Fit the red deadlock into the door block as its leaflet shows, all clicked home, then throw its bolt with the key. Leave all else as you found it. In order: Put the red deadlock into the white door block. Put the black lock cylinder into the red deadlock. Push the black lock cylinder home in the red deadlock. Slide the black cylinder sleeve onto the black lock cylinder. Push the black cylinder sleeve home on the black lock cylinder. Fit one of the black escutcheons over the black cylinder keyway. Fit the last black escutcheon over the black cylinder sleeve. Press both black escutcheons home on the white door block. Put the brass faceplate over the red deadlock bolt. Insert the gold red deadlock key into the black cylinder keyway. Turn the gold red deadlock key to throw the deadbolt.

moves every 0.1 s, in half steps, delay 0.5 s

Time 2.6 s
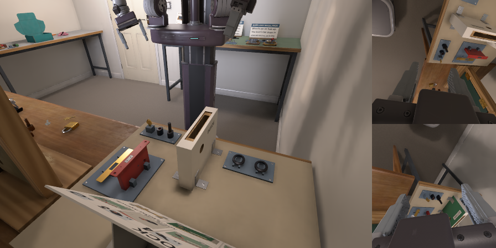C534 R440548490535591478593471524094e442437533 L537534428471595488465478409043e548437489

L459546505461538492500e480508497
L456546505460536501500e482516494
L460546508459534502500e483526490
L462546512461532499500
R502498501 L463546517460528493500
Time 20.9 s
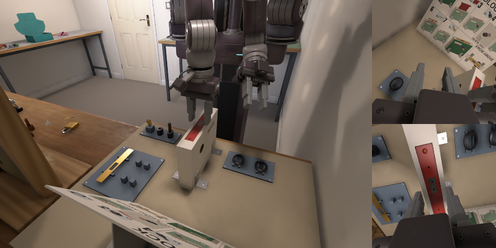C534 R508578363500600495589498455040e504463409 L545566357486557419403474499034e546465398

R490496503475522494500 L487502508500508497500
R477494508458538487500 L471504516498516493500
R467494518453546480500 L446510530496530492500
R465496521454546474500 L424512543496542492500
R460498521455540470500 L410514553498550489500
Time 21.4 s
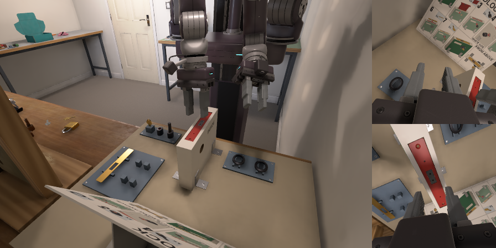C534 R506574364503597476581484444040e502459413 L545566357486557419403474499034e548465399

R459498522454536464500 L403514558499552484500
R457498525456530458500 L401512561500552483500
R453500530457524454500 L402514567501552481500
R450500535459520448500 L405518569501550481500
R445500539462518443500 L407526571500550483500
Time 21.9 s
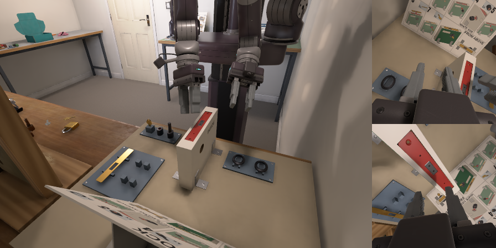C534 R499574367502581442552449432040e496461417 L532568364469556423405481524034e541468404

R442498539466514438500 L411538571501548486500
R442498542469508438500 L418550572500546490500
R441496546473502438500 L431564568498544496500
R439496550478496439500 L445572566495542504500
R440496552484488441500 L460574558495536511500
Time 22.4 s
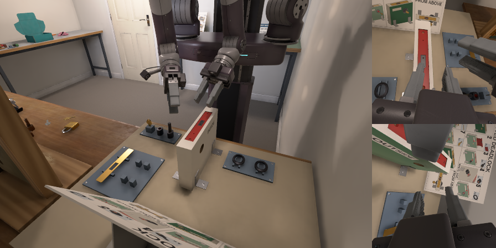C534 R486574374513550414505413450040e471479416 L506573380448563443424495565034e533468414

R442496559488478445500 L474568546495528514500
R444496563495468449500 L486550529498518513500
R447500566502462457500 L497530518499512509500
R453502565509458467500 L502512507
R462504559512458477500e506528536 Le507508500
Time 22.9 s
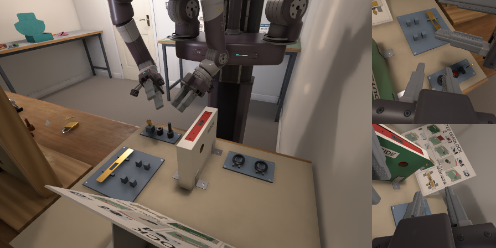C534 R470573386529515405452417472040e440498437 L487589398432564464454501589034e522486418

R474502543509468487500
R487500525506480495500
R494500508502490497500
Re515508503 L502500501
Re513504502
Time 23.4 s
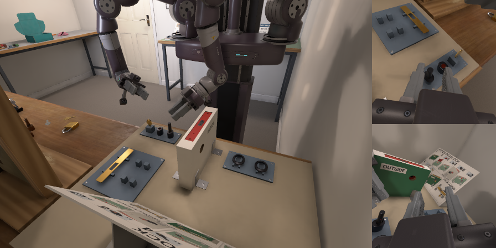C534 R455573403559498419433442453040e430507453 L484599403423558472466501594034e520497418

hold
hold
hold
hold
hold
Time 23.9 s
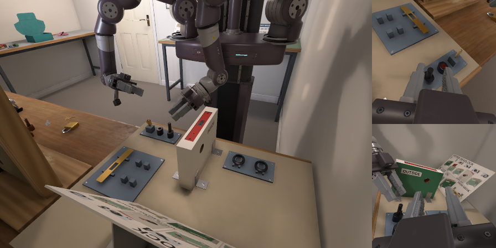C534 R452574408569497427437448442040e431509455 L483599403423558472466500594034e520497418

R503498500
R506498499
hold
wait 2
L500504497499500502496
L496510495502500501500
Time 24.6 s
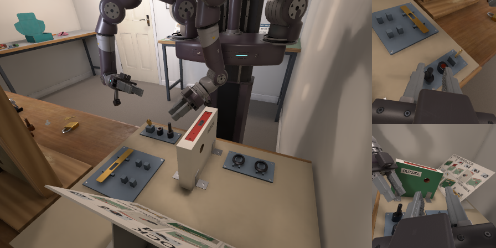C534 R452574408569497427437448442040e432509454 L484599403423558472466500594034e520497418

L491520491
L487526488
L487528491500502500500
L489524495
L492516497
L496510499
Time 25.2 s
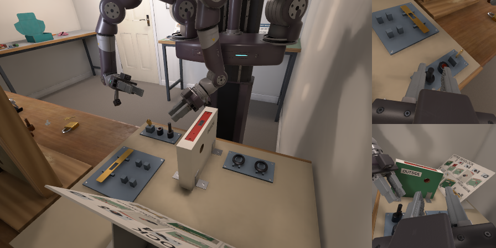C534 R452574408569497427437448442040e432509454 L483601402423558472466500594030e520500416

hold
hold
hold
L502498501500500500470
hold
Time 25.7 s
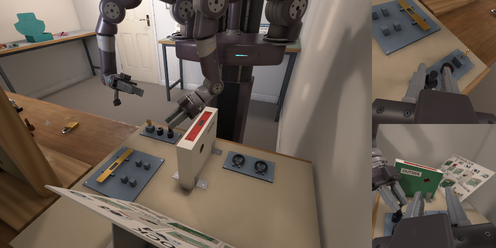C534 R452574407569497427437448442040e432509454 L479608400423558473466499594030e519506415

hold
hold
L503494502
L503488502
L502476501503498502500
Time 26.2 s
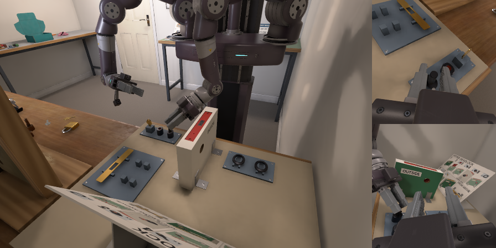C534 R452574407569497427437448442040e432509454 L479608400423558473466500594012e519506415

L500464500509494504500
L497454498520488510500
L492450494534482515500
L489448492545478520500
L484448491553474526500
L482450487556472528500
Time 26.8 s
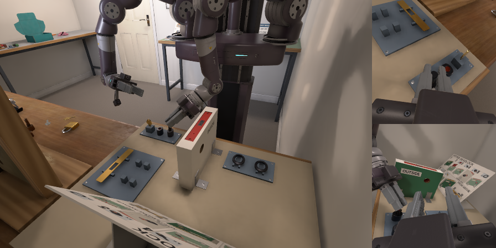C534 R452574407569497427437448442040e432509454 L479605400423558473465497594012e520501415

L483452485558474530500
L485454484556476531500
L486454482556474531500
L487454481556474531500
L487456481558476532500
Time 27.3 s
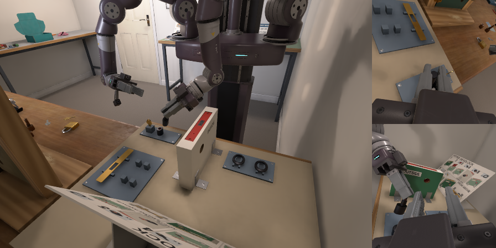C534 R452574407569497427437448442040e432509454 L476592398418554479452457576012e523491410

L489458482556478531500
L490460483552480528500
L493466485541484522500
L496476492528488516500
L500486497516494509500
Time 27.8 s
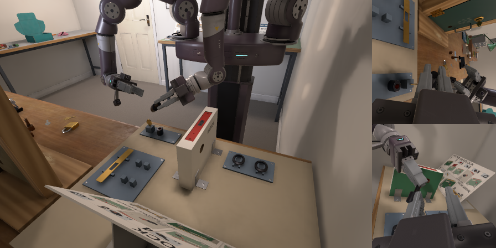C534 R452574407569497427437448442040e432509454 L471580393410539483457415529012e527488404

hold
hold
hold
R508496496502500501496
R514496491
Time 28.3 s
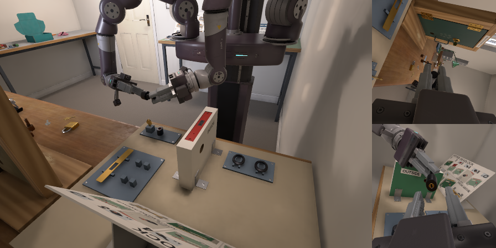C534 R452574407569497427437448442040e432509454 L468572389406528481474404489012e528487403

R522494484502500501500
R529492477503500502500
R529492477
R525494479
R518496486
R512496494
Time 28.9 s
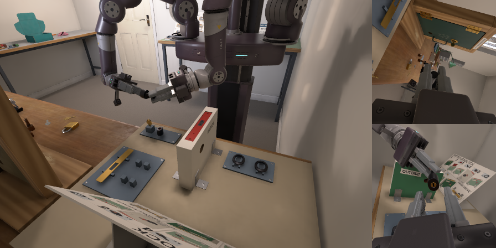C534 R454573406569498427437448442036e433508452 L468572389406527482475404488012e528487403

hold
R504498501
hold
R503498500
R503498500500500500464
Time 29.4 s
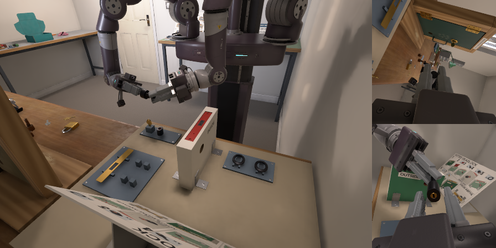C534 R460572400569500427438448441036e435505448 L468572389406527482475404488012e528487403

hold
hold
hold
hold
hold
L502498501500500500528
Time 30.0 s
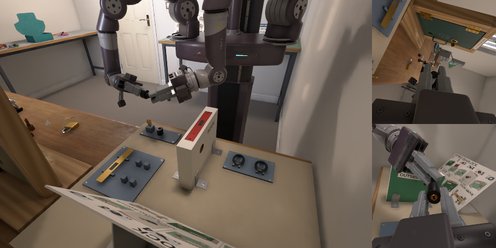C534 R460572400569500427438449441023e435505448 L468572389406527481475404488012e528487403

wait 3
R500498503 L506496502
R499498504 L513494502
R498498506496500502500 L525492503
R497498508492498507500 L540488502503502500500
R501504498485494514500 L554484490507504498500
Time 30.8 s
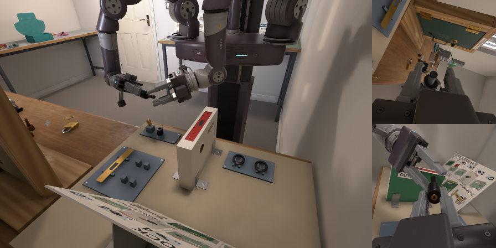C534 R460572400569500427438449441023e435505448 L468572389406527481475404488040e528487403

R510514483474490523500 L566480474511506498500
R525526462466486530500 L573480451515506503500
R538534444461484533500 L574482433517508507500
R547540433458484534500 L573484420516508512500
R550544428456484533500 L571488416518508516500
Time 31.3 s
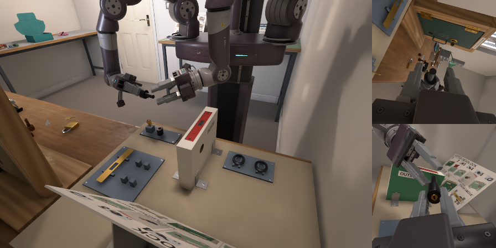C534 R459572401569500428440444443023e435507448 L474570390406528483474404487040e532484399

R551546426458486531500 L571490416517510520500
R551546426459488529500 L571492416515514521500
R550546428462492529500 L568494421515516521500
R545542434464494528500 L563496427513518519500
R535532449471496523500 L551496443511516515500
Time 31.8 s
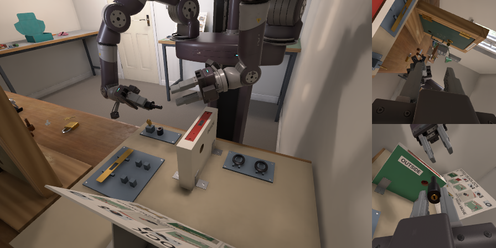C534 R467581388580497440468414461023e441520433 L493565374403524492478406475040e553483378

R522520466479498515500 L536498464507510510500
R510510483490500507500 L519496484504506505500
R504502495 L505496496
hold
hold
